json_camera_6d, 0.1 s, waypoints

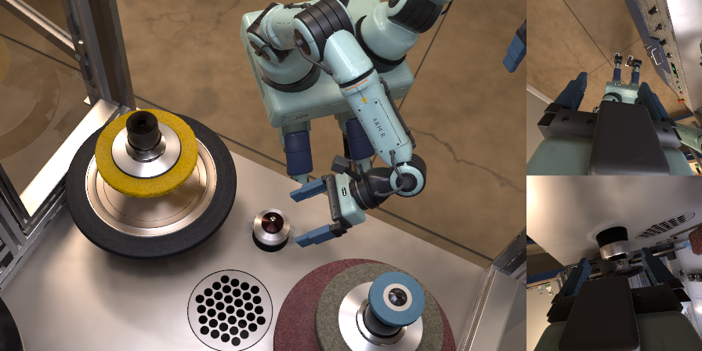R 73 82 1230, -84 37 40, 7 80 -60, 94. L 486 -212 1126, -6 51 86, -95 24 -21, 94. Camera 1160, 6 -51 -86
{"right": {"position": [0.073, 0.082, 1.230], "rotation": [0.542, 0.472, 0.696, 0.070, 0.799, -0.597], "gripper": 0.094}, "left": {"position": [0.486, -0.212, 1.126], "rotation": [0.311, 0.825, -0.471, -0.949, 0.238, -0.209], "gripper": 0.094}}

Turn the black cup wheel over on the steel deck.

{"right": {"position": [0.068, 0.087, 1.236], "rotation": [0.449, 0.401, 0.799, 0.136, 0.853, -0.504], "gripper": 0.094}, "left": {"position": [0.486, -0.212, 1.126], "rotation": [0.311, 0.826, -0.471, -0.948, 0.238, -0.209], "gripper": 0.094}}
